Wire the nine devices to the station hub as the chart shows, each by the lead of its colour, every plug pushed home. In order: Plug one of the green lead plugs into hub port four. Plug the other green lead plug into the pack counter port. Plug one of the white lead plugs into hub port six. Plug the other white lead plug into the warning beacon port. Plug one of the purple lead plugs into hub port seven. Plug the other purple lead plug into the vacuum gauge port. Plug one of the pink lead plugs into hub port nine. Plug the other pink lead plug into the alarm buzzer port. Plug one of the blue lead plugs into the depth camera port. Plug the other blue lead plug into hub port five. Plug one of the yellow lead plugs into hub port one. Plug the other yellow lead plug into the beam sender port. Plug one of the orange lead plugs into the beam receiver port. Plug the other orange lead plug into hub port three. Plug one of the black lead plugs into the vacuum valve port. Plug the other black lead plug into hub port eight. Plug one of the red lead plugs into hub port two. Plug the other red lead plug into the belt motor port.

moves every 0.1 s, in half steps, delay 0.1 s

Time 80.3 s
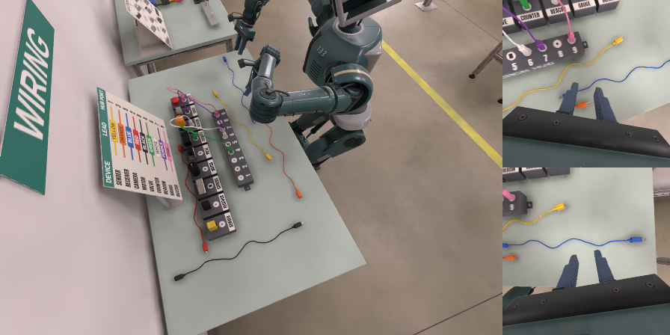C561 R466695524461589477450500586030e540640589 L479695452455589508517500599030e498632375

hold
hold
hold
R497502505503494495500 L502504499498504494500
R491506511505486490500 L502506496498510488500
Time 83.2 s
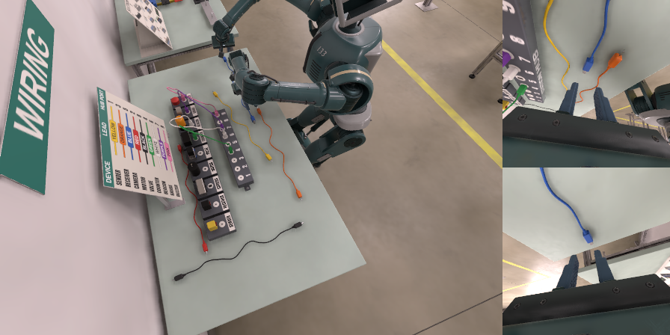C561 R445711551489584553402500481030e508637561 L485712443527581447589500545030e490641407

R490512516517478504500e502518509 L503510495482518494500e505490546
R492508512514482504500e505518512 L503508495486512496500e504496533
Re502514509 L503504497492506496500e503500516
R498502501
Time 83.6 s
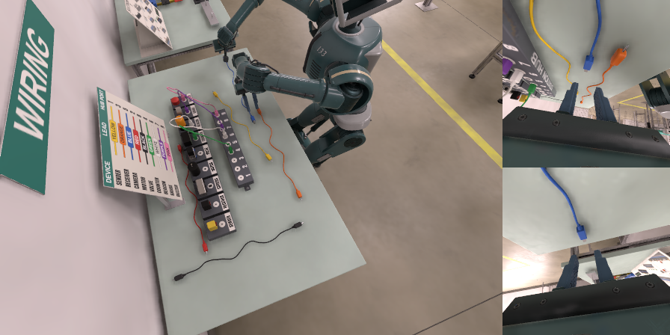C561 R443713554478577560406500466030e508641563 L486714442524572435594500535030e491640414

hold
hold
R501514502 L499516498
R501530502 L497532497
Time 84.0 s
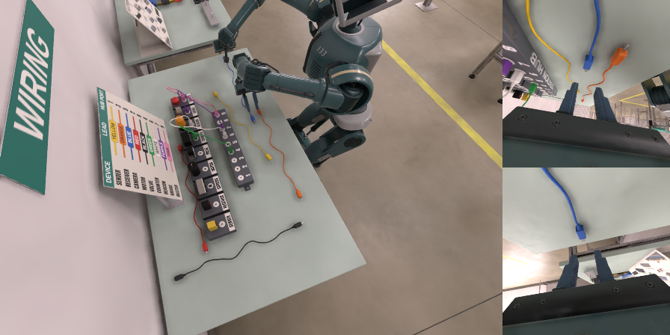C561 R443713554478577560406500466030e508642563 L486714442524572435594500534030e491641415

R503542503 L495542497
R503546503 L495544497
R501540502 L497540497
R500532500 L499532498
